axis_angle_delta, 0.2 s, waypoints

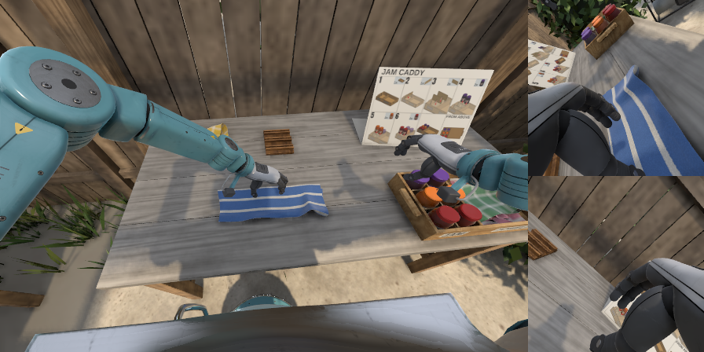R 418 -392 1023, 34 0 -94, 94 1 34, 51, tips 15 14 125, 21 80 125, 4 79 125. L 459 -47 867, 1 -5 -100, -10 99 -5, 70, tips 15 -4 125, 21 -89 126, 4 -90 126. Base. Camera 129 -6 1394, 60 -5 -80, -8 -100 0

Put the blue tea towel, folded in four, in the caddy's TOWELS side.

right position: 0.0 0.0 0.0; gripper: 5.0; thumb: 0.0 0.0 0.0; index: -0.1 0.1 0.0; middle: 0.0 0.0 0.0
left position: 0.2 -1.0 -2.1; rotation: 0.29 0.07 -0.95 5.2; gripper: 7.0; thumb: 0.0 -0.1 0.0; index: 0.0 0.0 0.0; middle: 0.0 0.0 0.0
